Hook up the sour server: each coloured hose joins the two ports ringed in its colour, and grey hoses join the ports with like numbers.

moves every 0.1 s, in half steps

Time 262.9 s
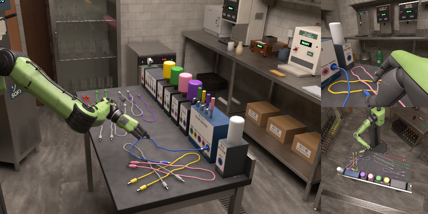C525 R492683558567573514543477413018t515524624i515570625m506543574r490540566e435635504

R532504471510534492500
R532506473510534492500
R529516474509534497500
R524528475507532500500
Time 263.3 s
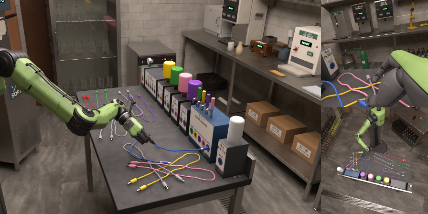C525 R499686551571570501519483403018t515524624i515570625m506543574r490540566e434641509

R514542478507530504500
R506552484506526509500
R498552492505518511500
R494544498503512509500
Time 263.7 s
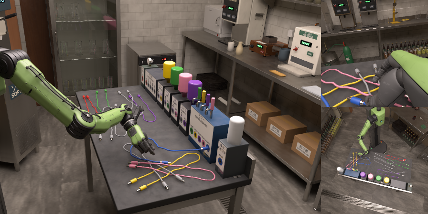C525 R500697548566575493503488401018t515524624i515570625m506543574r490540566e430649516

R494526501503506507500
hold
hold
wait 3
R503498499
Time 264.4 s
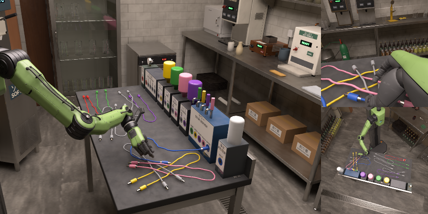C525 R499699548564576492501489401018t515524624i515570625m506543574r490540566e429650518

hold
hold
hold
R515496503502504501500t500501500
R536494504503508502500t501509498i501492498m500500499r500500499
